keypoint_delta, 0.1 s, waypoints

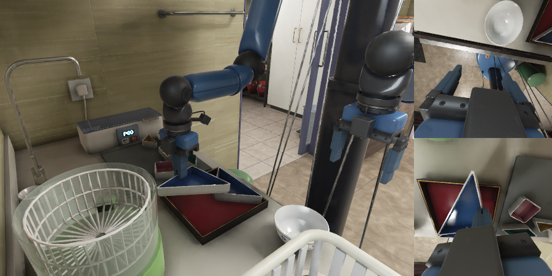R -76 384 593, 0 100 1, -78 -1 62, 3. L 315 287 465, 0 100 0, -58 0 82, 94. Base. Camera 473, -1 43 90, 100 1 0

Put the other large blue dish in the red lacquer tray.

R514500489498499501503499493 L499500500
